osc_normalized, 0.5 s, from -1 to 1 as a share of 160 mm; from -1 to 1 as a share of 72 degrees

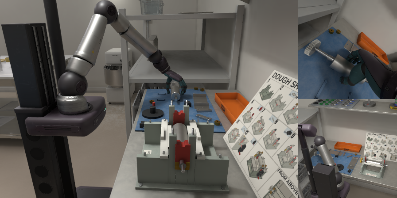R 490 377 40, 0 0 -100, 100 0 0, 62, tips 15 8 124, 21 85 126, 4 85 125, -12 86 122, -27 87 109. Base. Camera 450 -843 439, -9 94 -34, 100 8 -2

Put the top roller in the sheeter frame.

[0.000, 0.000, 0.000, 0.000, 0.000, 0.000, 0.36, 0.000, 0.085, 0.000, 0.000, -0.076, 0.000, 0.000, -0.082, 0.001, 0.000, -0.084, 0.000, -0.006, -0.075, 0.000, 0.000, 0.000, 0.000]
